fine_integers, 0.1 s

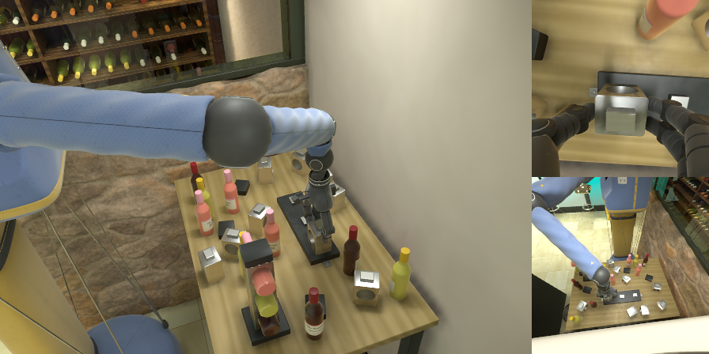R 835 -250 107, 0 -1 -100, 1 100 -1, 62, tips 0 -42 177, 15 43 178, -15 43 178. Base. Camera 465 -1070 1010, 20 77 -61, 95 -31 -8
83470,-24970,10670,-79,-31402,144,6223,0,-4217,17659,1517,4250,17823,-1517,4261,17825,0,0,0

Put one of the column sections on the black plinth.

83483,-24960,10460,-63,-31408,181,6296,0,-4317,17659,1517,4350,17823,-1517,4361,17825,-4,15,5
